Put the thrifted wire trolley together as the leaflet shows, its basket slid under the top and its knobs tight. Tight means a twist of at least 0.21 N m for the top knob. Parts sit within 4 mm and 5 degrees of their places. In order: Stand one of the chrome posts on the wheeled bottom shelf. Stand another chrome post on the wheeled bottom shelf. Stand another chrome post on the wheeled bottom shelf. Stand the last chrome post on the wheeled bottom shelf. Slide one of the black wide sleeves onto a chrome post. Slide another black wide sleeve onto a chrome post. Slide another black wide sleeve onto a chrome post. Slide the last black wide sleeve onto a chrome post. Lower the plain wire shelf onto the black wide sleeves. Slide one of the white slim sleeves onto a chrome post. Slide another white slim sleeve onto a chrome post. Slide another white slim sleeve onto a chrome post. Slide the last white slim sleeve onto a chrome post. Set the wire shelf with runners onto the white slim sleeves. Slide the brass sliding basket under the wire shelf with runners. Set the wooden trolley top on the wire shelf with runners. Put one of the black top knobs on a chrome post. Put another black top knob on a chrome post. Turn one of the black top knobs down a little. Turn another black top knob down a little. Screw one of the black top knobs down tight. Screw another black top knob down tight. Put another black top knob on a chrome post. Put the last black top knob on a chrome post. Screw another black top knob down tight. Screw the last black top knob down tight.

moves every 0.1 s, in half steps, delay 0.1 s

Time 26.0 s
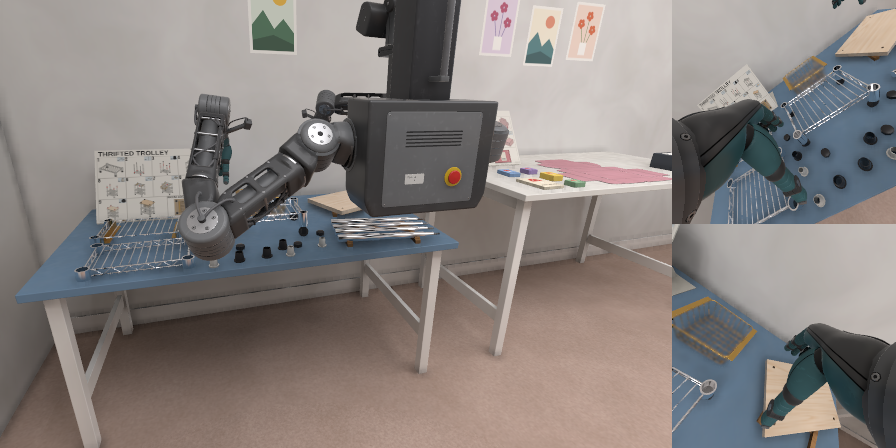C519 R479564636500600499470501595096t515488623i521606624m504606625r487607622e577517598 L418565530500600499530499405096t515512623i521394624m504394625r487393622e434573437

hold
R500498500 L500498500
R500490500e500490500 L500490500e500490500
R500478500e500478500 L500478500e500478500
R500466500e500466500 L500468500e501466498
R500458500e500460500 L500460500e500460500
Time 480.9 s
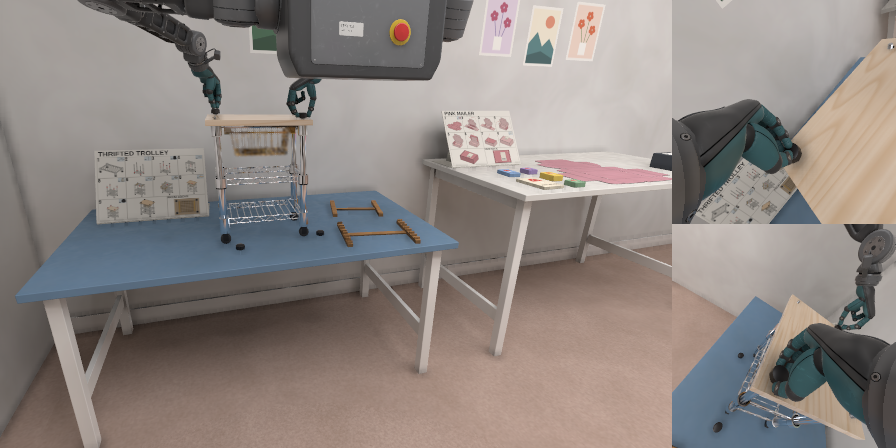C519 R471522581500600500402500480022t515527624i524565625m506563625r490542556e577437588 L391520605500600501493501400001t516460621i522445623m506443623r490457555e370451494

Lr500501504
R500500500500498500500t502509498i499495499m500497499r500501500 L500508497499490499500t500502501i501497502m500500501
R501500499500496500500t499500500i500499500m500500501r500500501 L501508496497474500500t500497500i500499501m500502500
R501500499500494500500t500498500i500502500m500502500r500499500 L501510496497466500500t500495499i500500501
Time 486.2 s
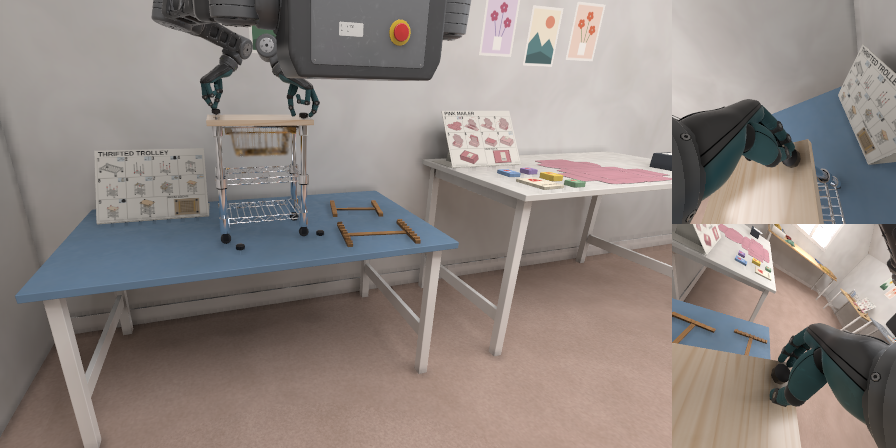C519 R471522581500600500599500486044t515517624i524576625m506577625r490540566e531454584 L391519604500600501581499559000t515456623i524450625m506451624r490457556e393454532

L515496465e482474481
L515496462m500507496e480474477
L509498468e483480480
L505498483
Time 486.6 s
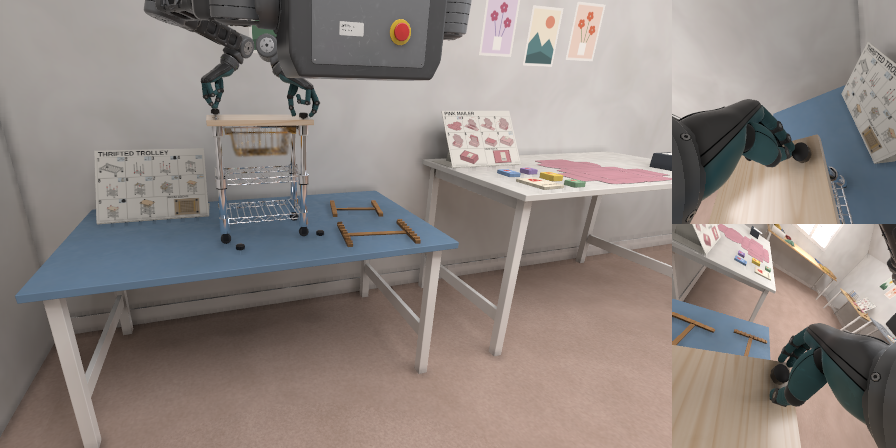C519 R471522581500600500599500486044t515517624i524576625m506577625r490540566e531454584 L393518599500600501581500559000t515456623i524450625m506451625r490457556e390450529

L502498494
hold
L500500500
Lt501492497i498505498m499504498r499499499
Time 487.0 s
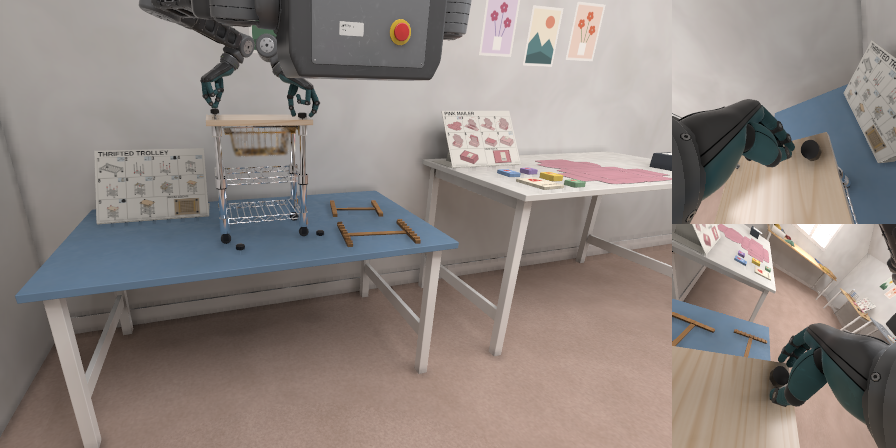C519 R471522581500600500599500486044t515517624i524576625m506577625r490540566e531453584 L394518596500600501581499559000t516456623i524450625m507451625r490457556e389449527

Lt500500499i500501500m499500500
Lr500501502e503492503
L499500501r500502503
Lr501502504
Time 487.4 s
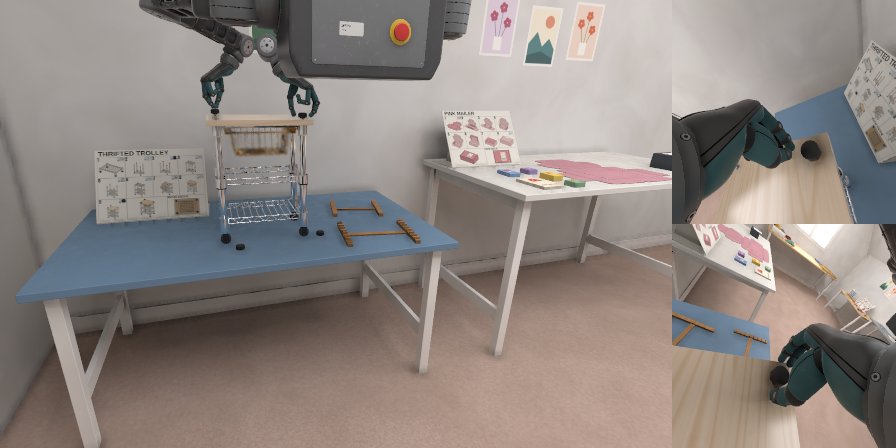C519 R471522581500600500599500486044t515517624i524576625m506577625r490540566e531453584 L394518596501600500581499559000t515458623i524449625m506450625r489457555e389449528

Lt500498500r500501503
hold
hold
Lt500497499i499501499r500500501
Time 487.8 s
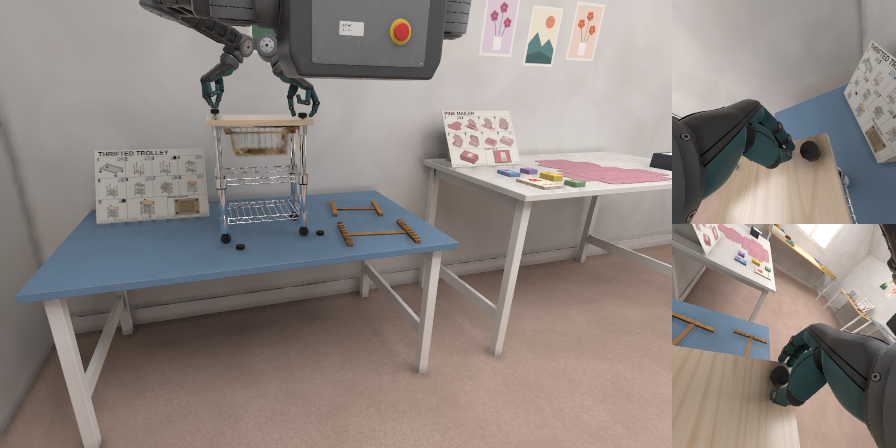C519 R471522581500600500599500486044t515517624i524576625m506577625r490540566e531453584 L394518597500600500581499559000t515458624i524449625m506450625r490459560e389448528

hold
L500500503m500501499
L499502513t500497500
L496506526
L492510539
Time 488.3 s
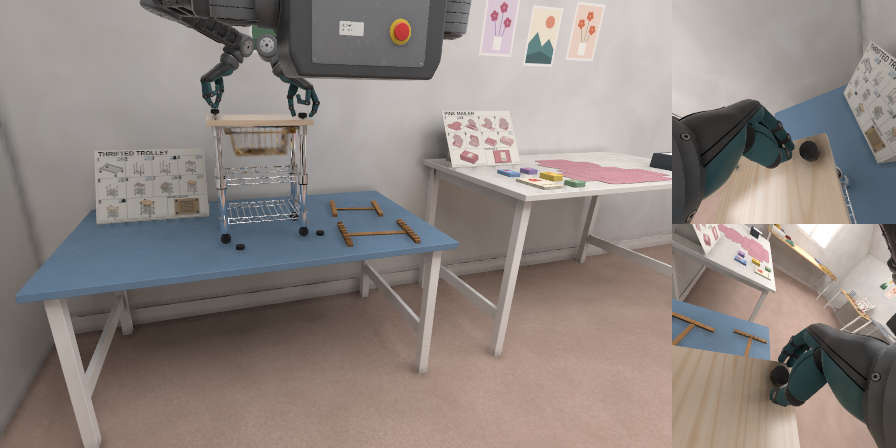C519 R471522581500600500599500486044t515517624i524576625m506577625r490540566e531453584 L393518597500600500581499559000t515458623i524449625m506450625r490459560e390448528

L490510542
L493512532
L495516517i500501500
Lt502494497i499503499m500504498
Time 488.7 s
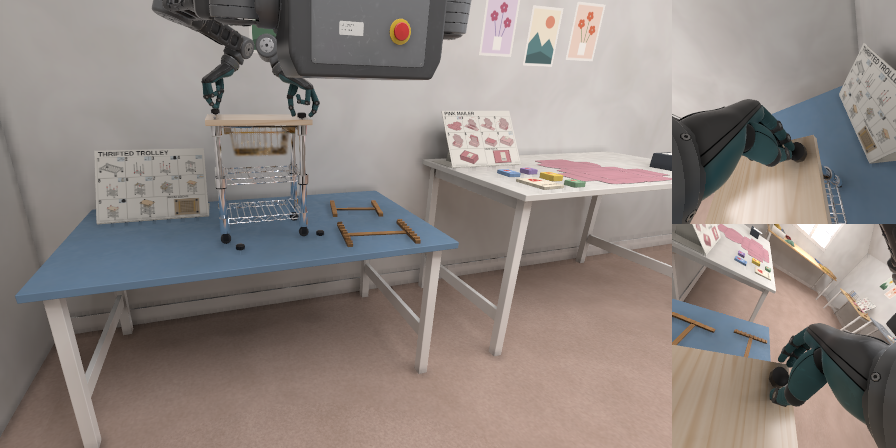C519 R471522581500600500599500486044t515517624i524576625m506577625r490540566e531453584 L392519605500600500581500559000t514457624i523450625m506450625r490459560e395450533

Lt503488495i499506498m500507497r500500499
Lt504484494i498507498m500508496r500499498
Lr500499497
hold
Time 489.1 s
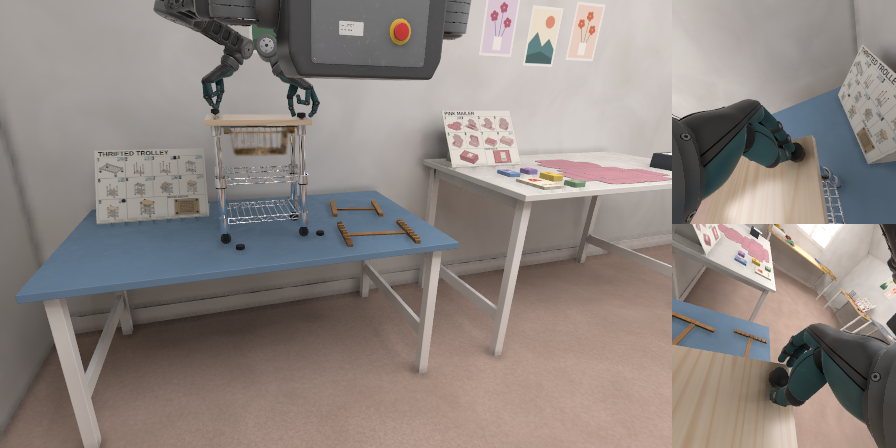C519 R471522581500600500599500486044t515517624i524576625m506577625r490540566e531453584 L391519605500600500581500559000t513458624i523451625m506450625r490458559e395450534

L500518500i499506497r500499498
L500522497t503487495i499505498m499506497
L498526496t503486495
L500500500t503486495
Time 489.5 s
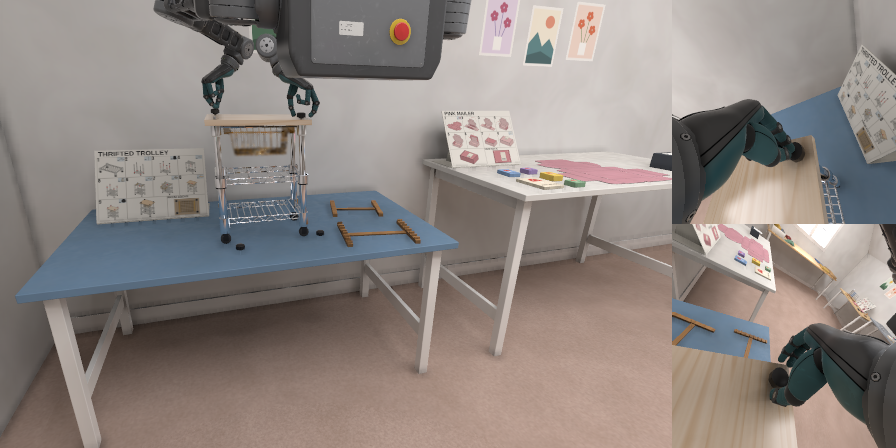C519 R471522581500600500599500486044t515517624i524576625m506577625r490540566e531453584 L391519605500600501581500559000t514457624i523452625m507450625r490457557e395450534

L503500500i499505498
Lt503487495i499505498
Lm499506497
Lr500501501
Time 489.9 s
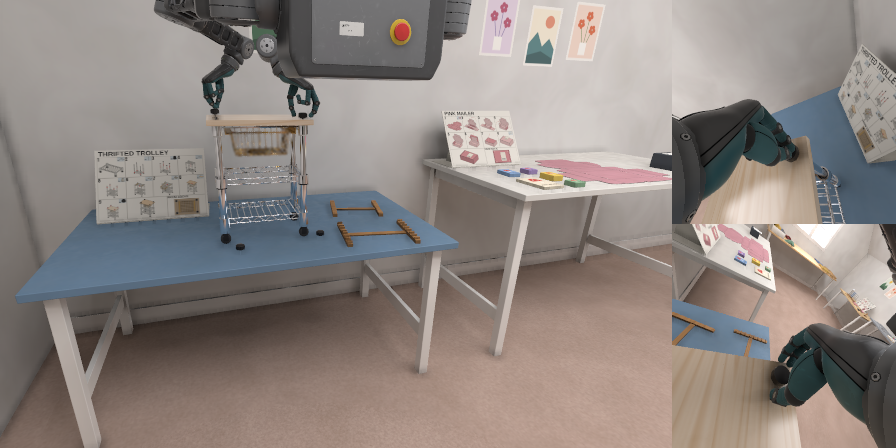C519 R471522581500600500599500486044t515517624i524576625m506577625r490540566e531454584 L392518605500600500581500559000t515456624i524451625m506450625r490457556e395451534

hold
hold
L501498501t501495498i499502499m500503498r500499498
L503496503t500499500i500500499m500501500r500500499
L505492507t500499499i500500499r500501502
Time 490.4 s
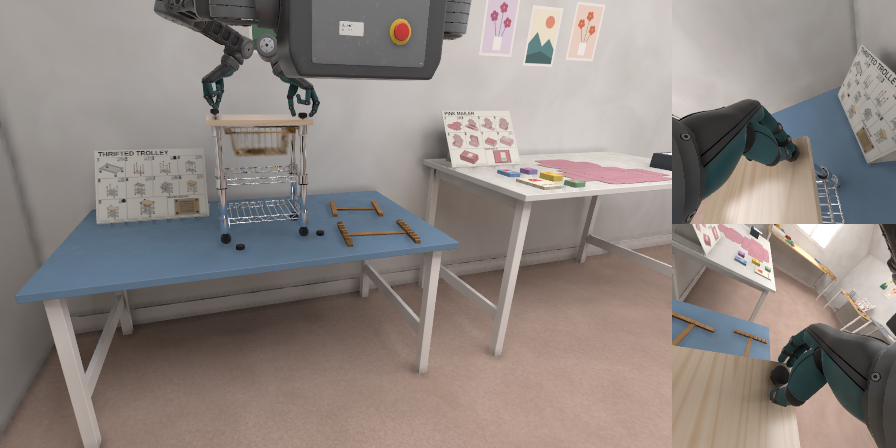C519 R471522581500600500599500486044t515517624i524576625m506577625r490540566e531453584 L392518605500600500581500559000t515456624i524451625m506450625r490458557e395450534

L506492508t500498499i500501500
L503496505499500501500r500501503
Lr500500502
L500502500
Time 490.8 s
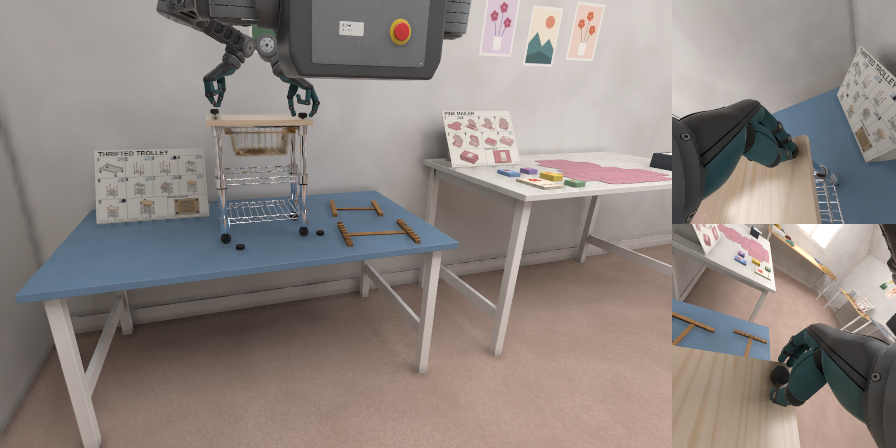C519 R471522581500600500599500486044t515517624i524576625m506577625r490540566e531453584 L393517607500600500581500559000t515458624i524450626m506450626r490459559e396450535

hold
hold
L499504499i499502499
L497506497
L497508497
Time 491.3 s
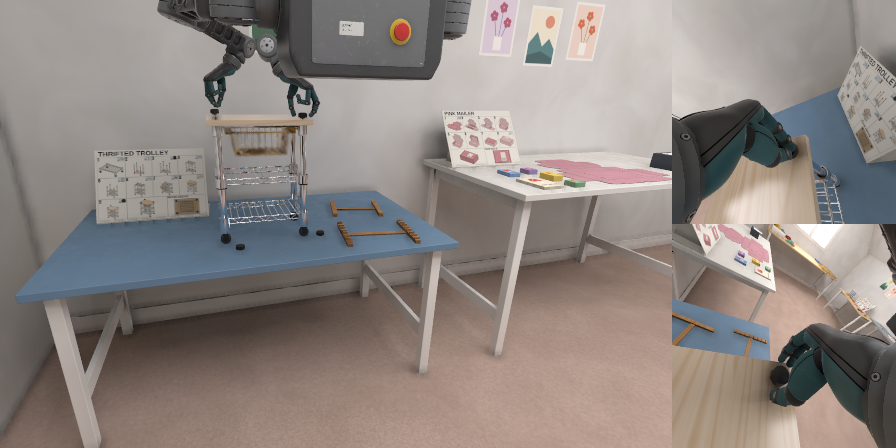C519 R471522581500600500599500486044t515517624i524576625m506577625r490540566e531453584 L393517607500600500581500559000t515458624i524450625m506450626r490458560e397450535

L498510496
L498510496
L500500500
hold
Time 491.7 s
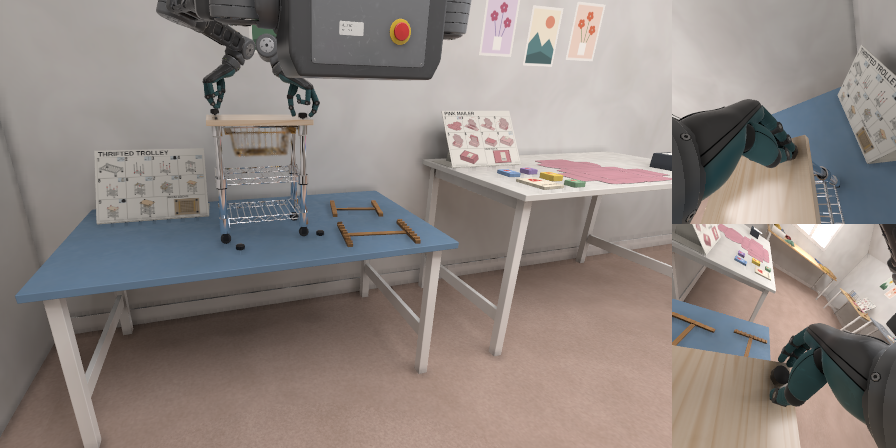C519 R471521581500600500599500486044t515517624i524576625m506577625r490540566e531453584 L392519606500600500581500559000t515458624i524451625m506450625r490458560e396451535

Lt501497499
hold
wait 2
L500496497
L501490499
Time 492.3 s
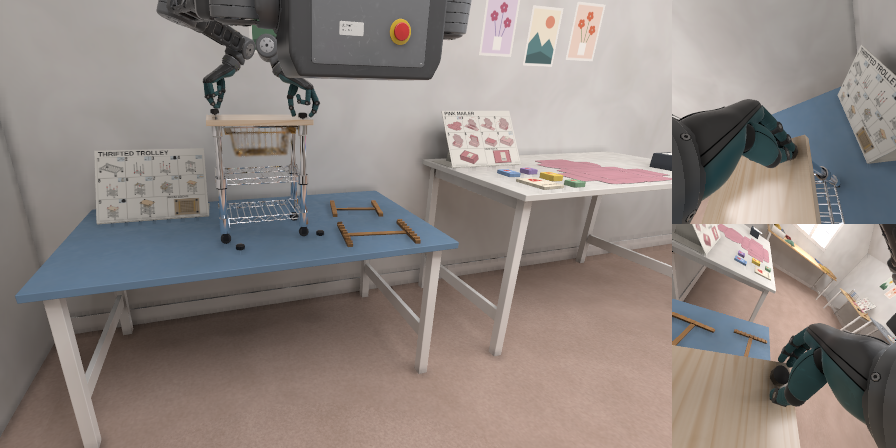C519 R471522581500600500599500486044t515517624i524576625m506577625r490540566e531453584 L392518606500600500581500559000t515458624i524450625m506450626r490458560e396451535

hold
L500496500
hold
hold
L500500500501500499500
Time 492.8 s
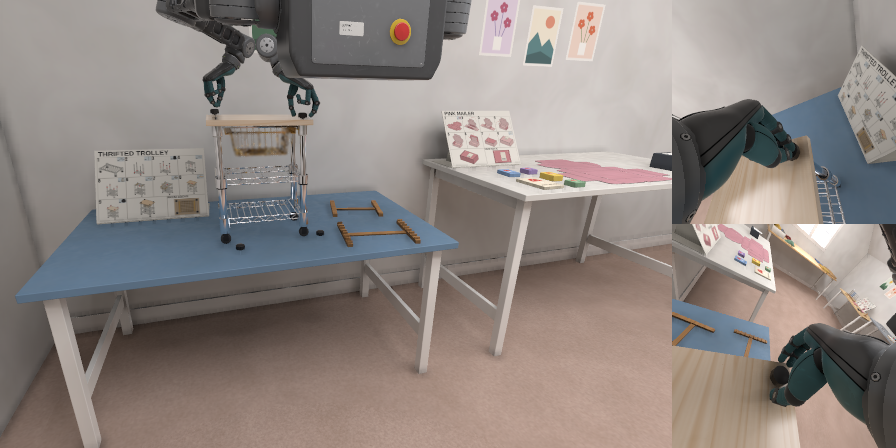C519 R471522581500600500599500486044t515517624i524576625m506577625r490540566e531453584 L392517606500600500581500559000t515458624i524450625m506450626r490458560e396450534

hold
Lm500501499
L500502500
L499506499
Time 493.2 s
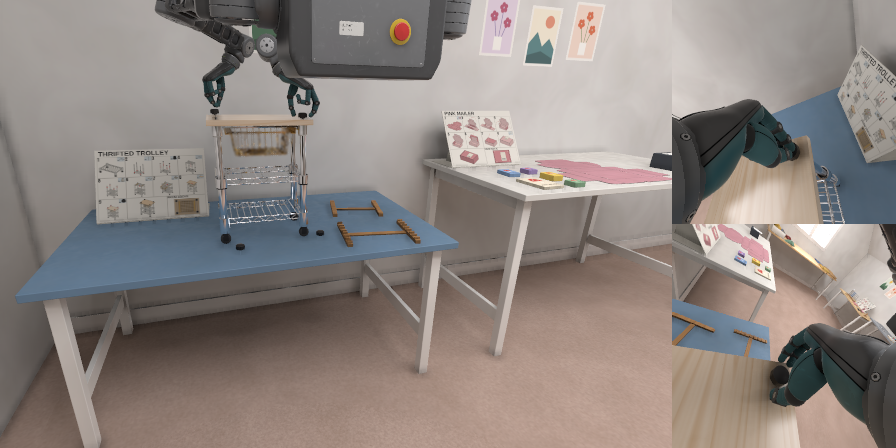C519 R471522581500600500599500486044t515517624i524576625m506577625r490540566e531453584 L392517606500600500581499559000t515458624i524450625m506450625r490458560e395450534

L498508496
L497510495
L498510496
L499510499
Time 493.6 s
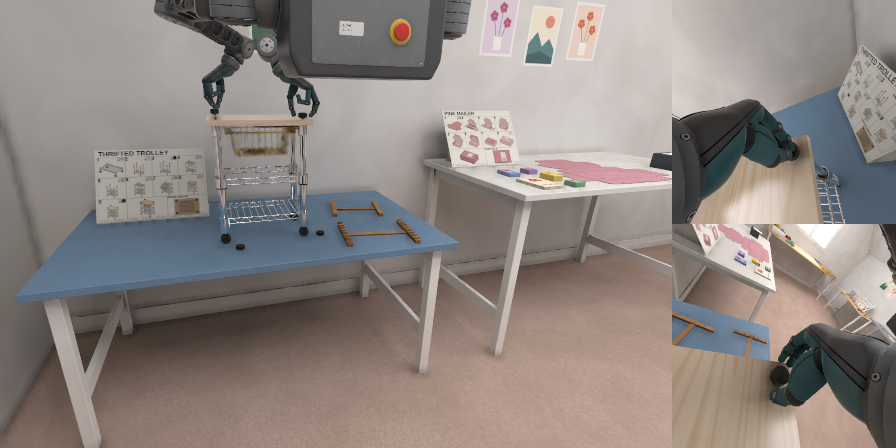C519 R471522581500600500599500486044t515517624i524576625m506577625r490540566e531453584 L392519605500600500581500559000t515458624i524451625m506450625r490458560e395451534

L500500500
hold
hold
hold
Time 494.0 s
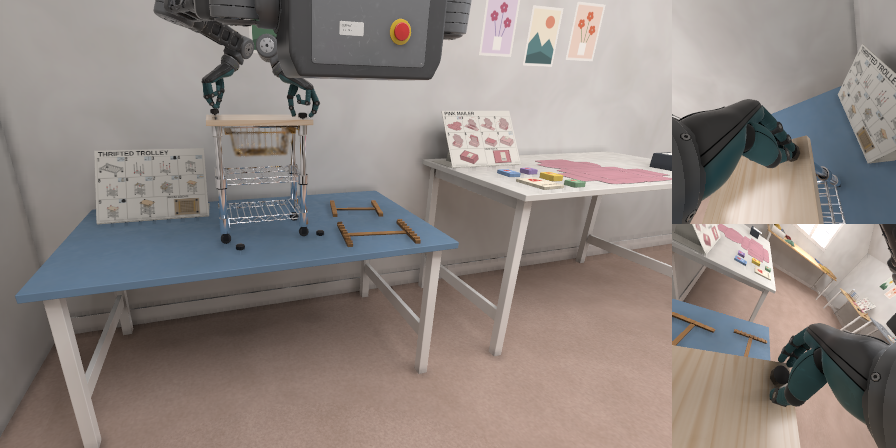C519 R471522581500600500599500486044t515517624i524576625m506577625r490540566e531453584 L392518605500600500581500559000t515458624i524451625m506450625r490458560e395451534

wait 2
L500496500
L501494501
L503492508499500501500
L505492512
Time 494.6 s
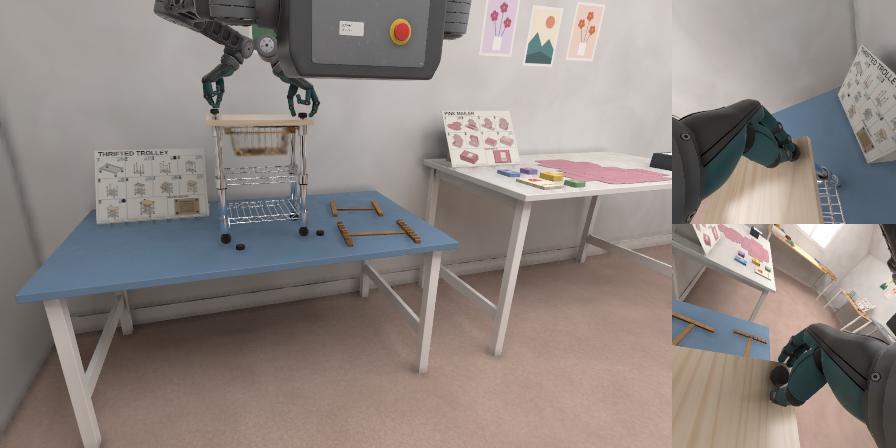C519 R471522581500600500599500486044t515517624i524576625m506577625r490540566e531453584 L392518605500600500581500559000t515458624i524450625m506450625r490458560e395451534

hold
L500500503
hold
L499502501
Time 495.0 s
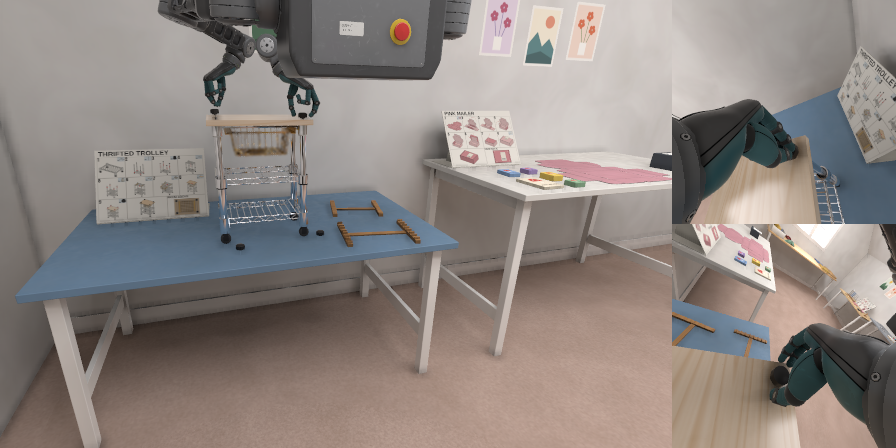C519 R471522581500600500599500486044t515517624i524576625m506577625r490540566e531453584 L392517607500600500581500559000t515458624i524450625m506450625r490458560e397451535

hold
hold
Lt501496499
L500502500
L500506497m500502499
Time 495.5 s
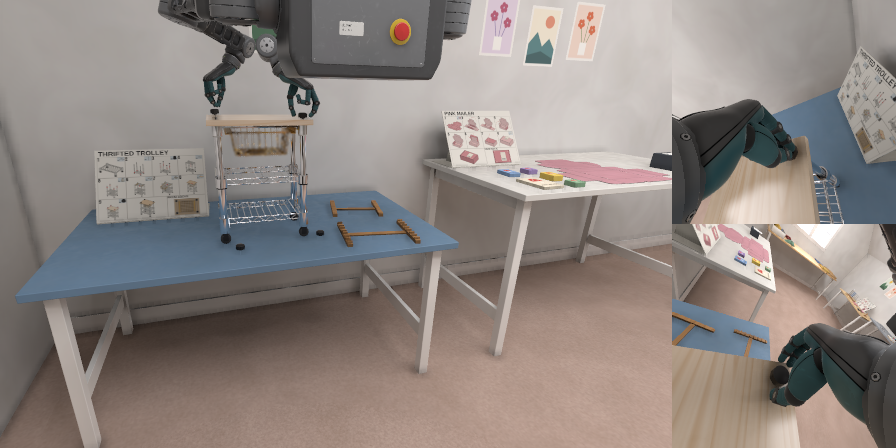C519 R471522581500600500599500486044t515517624i524576625m506577625r490540566e531453584 L392517607500600500581500559000t515458624i524450625m506450625r490458560e397451535

L498508496
L497510495
L497508497
L500500500
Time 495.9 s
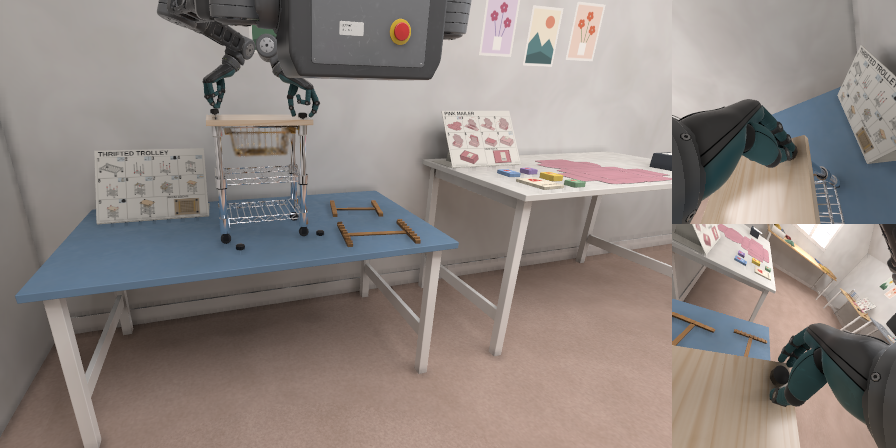C519 R471522581500600500599500486044t515517624i524576625m506577625r490540566e531453584 L392518606500600500581500559000t515458624i524451625m506450625r490458560e396451535

hold
hold
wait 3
L499500499
L499494499
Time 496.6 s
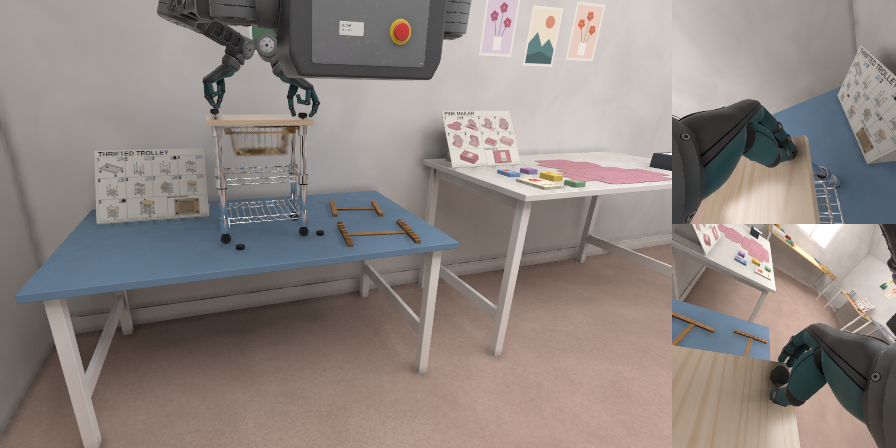C519 R471522581500600500599500486044t515517624i524576625m506577625r490540566e531453584 L392518606500600500581500559000t515458624i524450625m506450625r490458560e396452535

L499490501
Lt500497499
L500498503501500499500
hold
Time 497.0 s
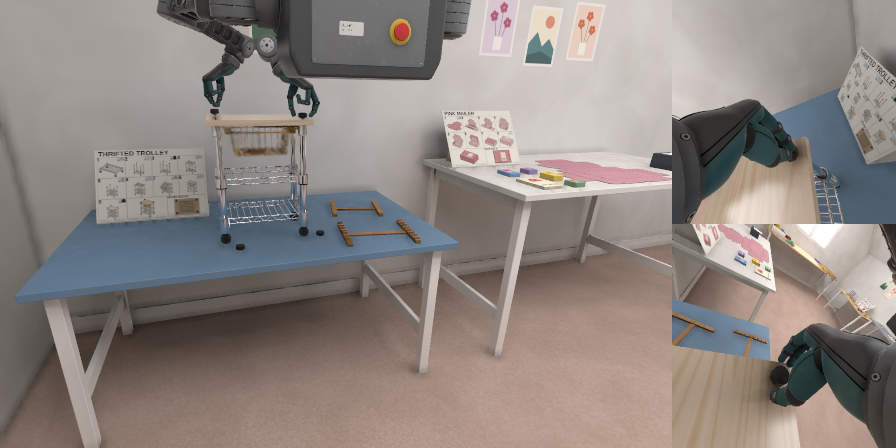C519 R471522581500600500599500486044t515517624i524576625m506577625r490540566e531453584 L392517607500600500581500559000t515458624i524450625m506450625r490458560e396451535

hold
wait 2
L499502499
L497506497
L496510496
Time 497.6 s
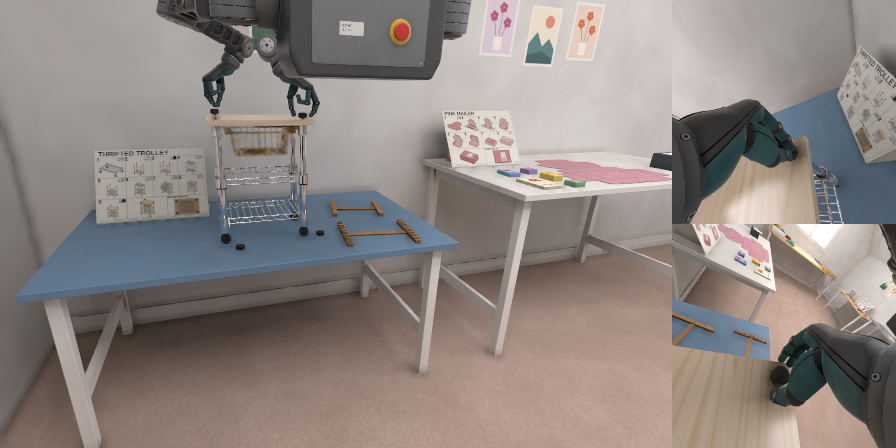C519 R471522581500600500599500486044t515517624i524576625m506577625r490540566e531453584 L392517607500600500581500559000t515458624i524450625m506450625r490458560e396451535

L497510495
L498510496
L500500500m500501500
hold
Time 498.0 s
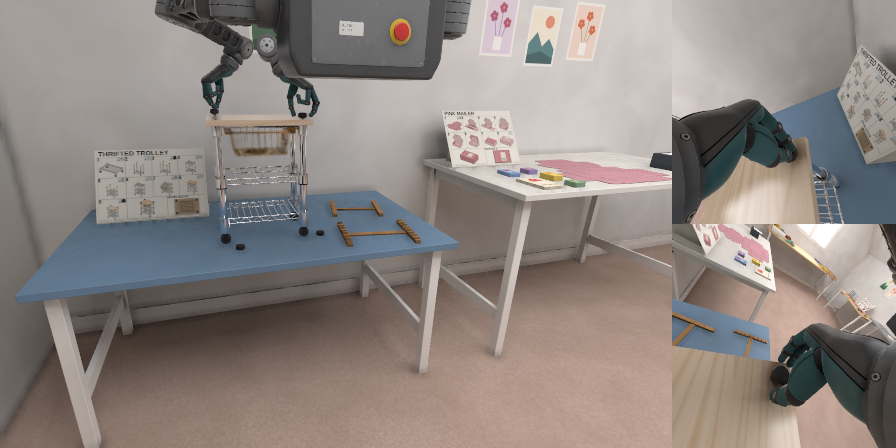C519 R471522581500600500599500486044t515517624i524576625m506577625r490540566e531453584 L391519606500600501581500559000t515458624i524451625m506450625r490458560e395452534

hold
hold
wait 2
L503498500
L506494500
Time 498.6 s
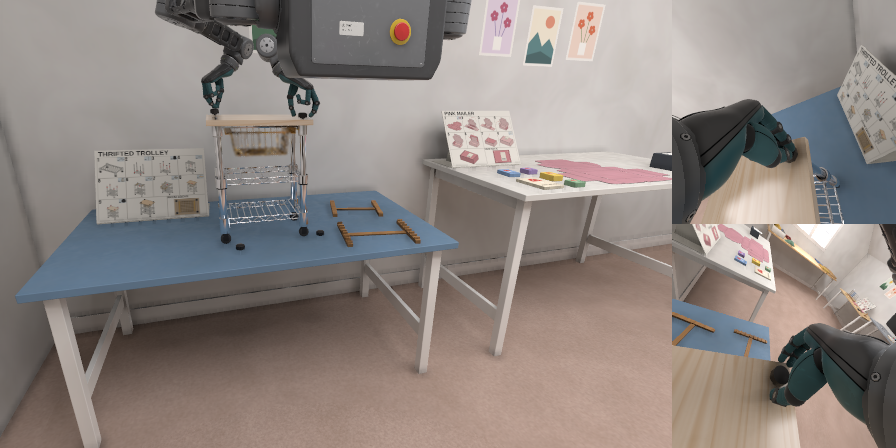C519 R471522581500600500599500486044t515517624i524576625m506577625r490540566e531453584 L391518606500600500581500559000t515458624i524450625m506450625r490458560e395452534

L509490502
L510490504
L509496502499500501500
hold
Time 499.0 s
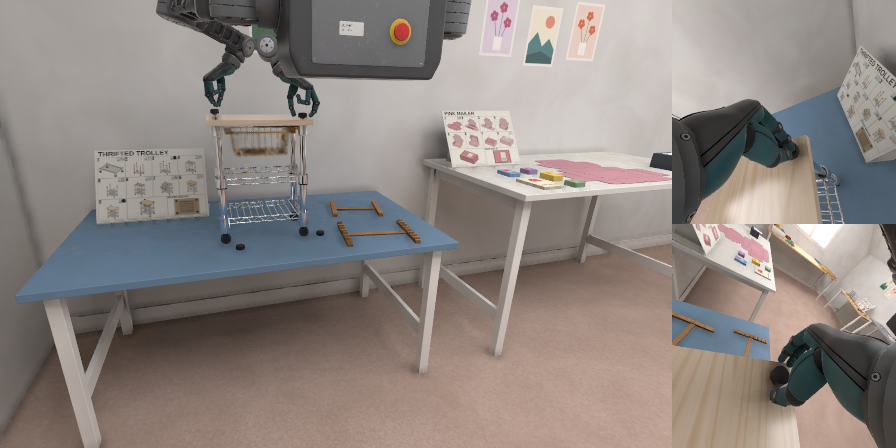C519 R471522581500600500599500486044t515517624i524576625m506577625r490540566e531453584 L393517606500600500581500559000t515458624i524450625m506450626r490458560e396451534

hold
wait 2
L499504499
L497508497
L498510496
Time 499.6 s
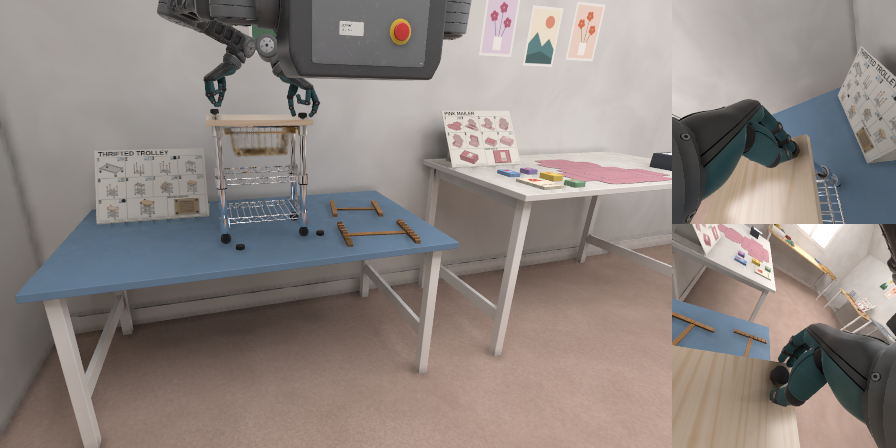C519 R471522581500600500599500486044t515517624i524576625m506577625r490540566e531453584 L393517606500600500581501559000t515458624i524450625m506450626r490458560e396451535

L498510496
L498510496
L500500500
hold
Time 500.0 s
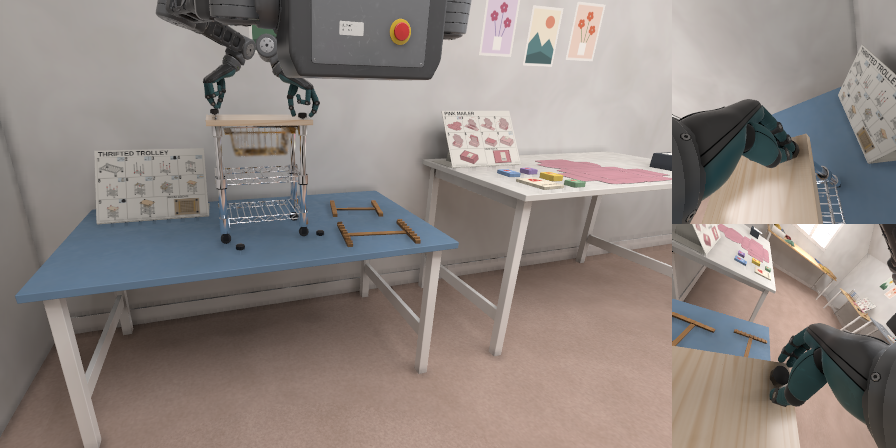C519 R471522581500600500599500486044t515517624i524576625m506577625r490540566e531453584 L392519606499600500581501559000t515458624i524451625m506450625r490458560e396452534

hold
hold
hold
hold
L498496496
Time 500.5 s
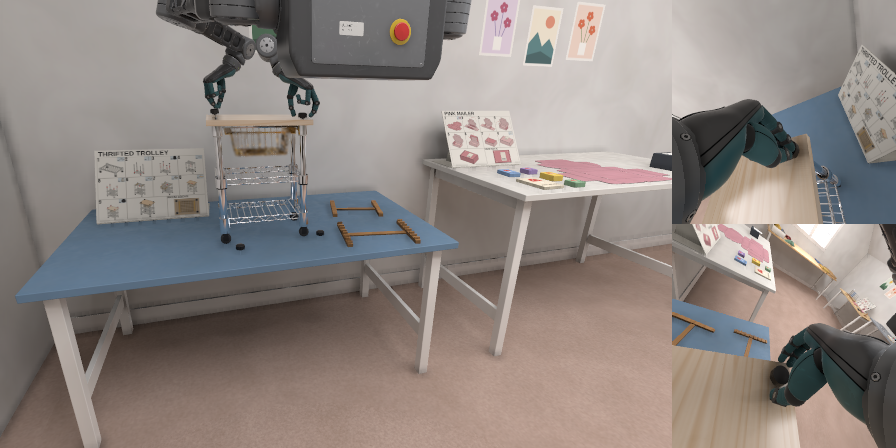C519 R471522581500600500599500486044t515517624i524576625m506577625r490540566e531453584 L393518606500600500581501559000t515458624i524450625m506450625r490458560e396452534

L501492490501500499500
L507492477e482482481
L512496465e480474480
L512502462e479478476
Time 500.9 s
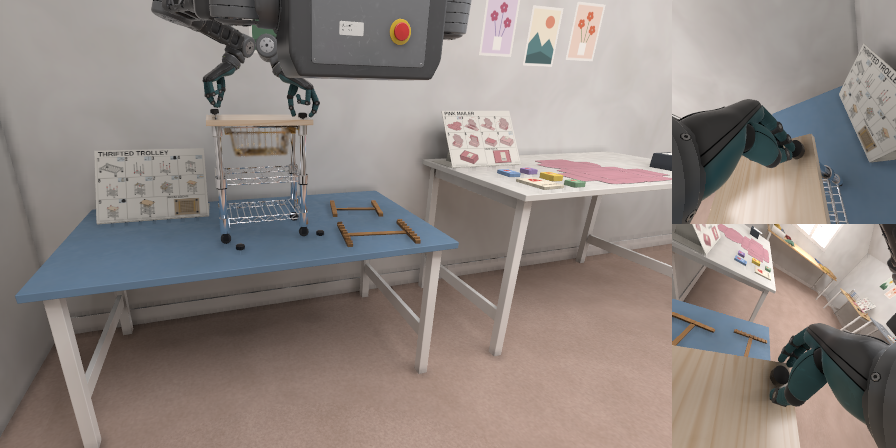C519 R471522581500600500599500486044t515517624i524576625m506577625r490540566e531453584 L393517603500600500581500559000t515458624i524450625m506450626r490458560e394450533

L509504468
hold
L502500494
hold
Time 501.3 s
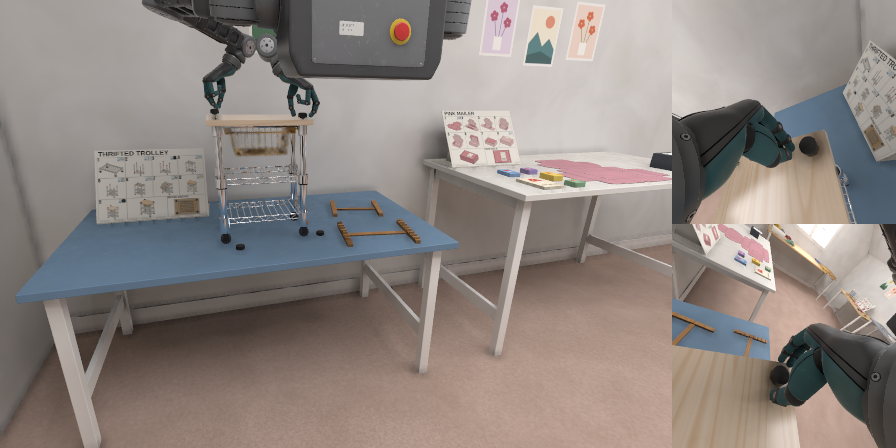C519 R471522581500600500599500486044t515517624i524576625m506577625r490540566e531453584 L395518598500600500581500559000t515458624i524450625m506450626r490458560e390448529

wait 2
L496498510
L494496522
L489494536
L487494539
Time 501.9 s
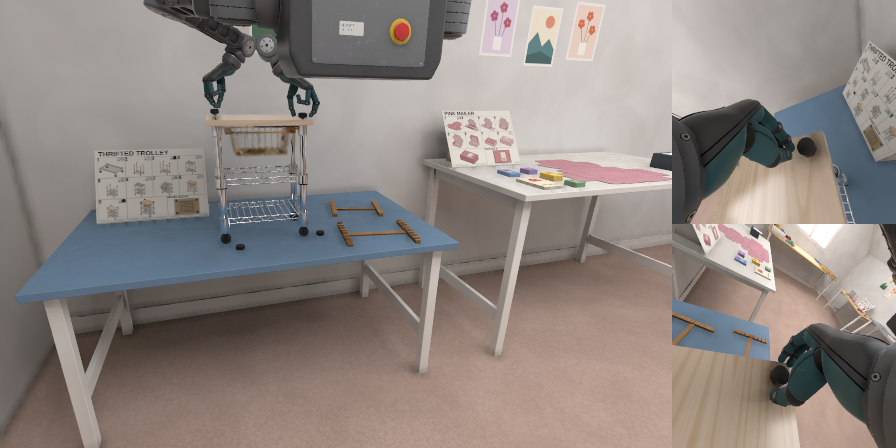C519 R471522581500600500599500486044t515517624i524576625m506577625r490540566e531453584 L394517599500600500581500559000t515458624i524450625m506450626r490458560e391448530

L486498531
L491502516
hold
hold
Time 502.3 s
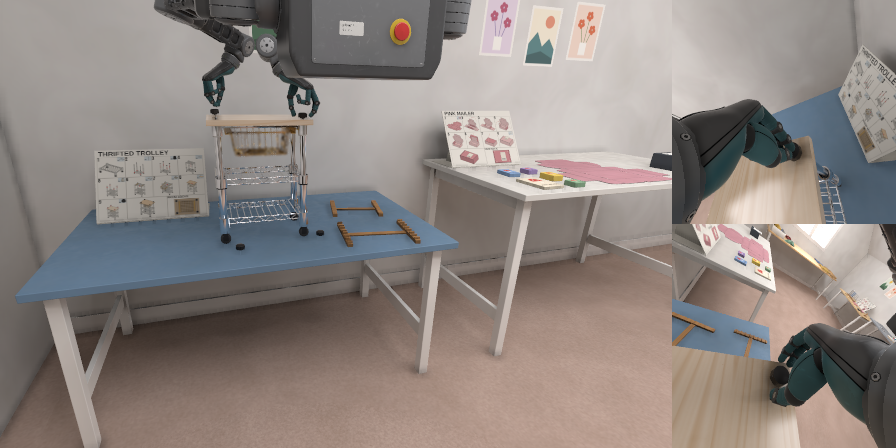C519 R471522581500600500599500486044t515517624i524576625m506577625r490540566e531453584 L392517605501600500581500559000t515458624i524450625m506450626r490458560e395449534

hold
L500502500
L499504499
L497508497
L496510496
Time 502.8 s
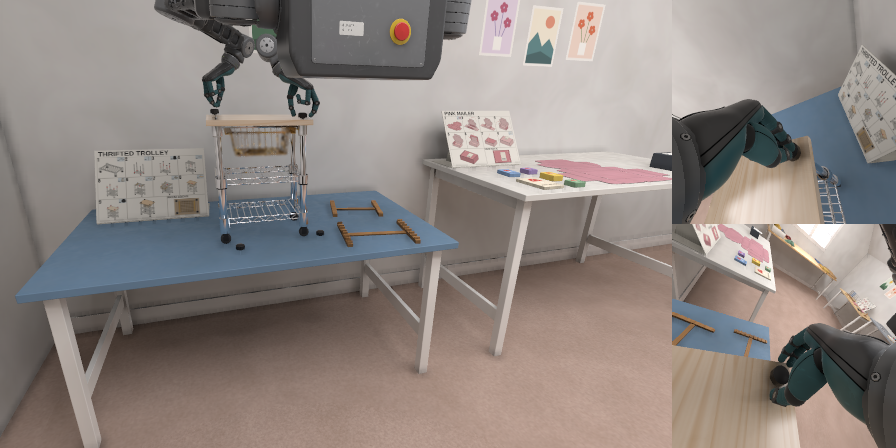C519 R471522581500600500599500486044t515517624i524576625m506577625r490540566e531453584 L392517605500600500581500559000t515458624i524450625m506450626r490458560e395449534

L498510496
L500510497
L500500500
hold
